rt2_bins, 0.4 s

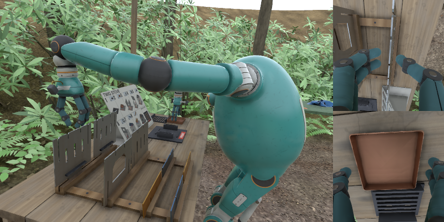R 481 -338 39, -1 -1 -100, -14 99 -1, 126, tips 0 -76 145, 12 76 146, -12 75 146. L 506 545 227, -8 -1 -100, 98 17 -8, 26, tips 0 22 146, 12 -21 146, -12 -21 146. Base. Camera -19 989 448, 39 -88 -25, -91 -42 6

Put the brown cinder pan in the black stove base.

0 128 128 117 128 128 128 6 128 130 128 128 123 128 128 123 128 128 128 128 128 128 128 203 128 128 128 128 128 128 128 128 128 128 128 128
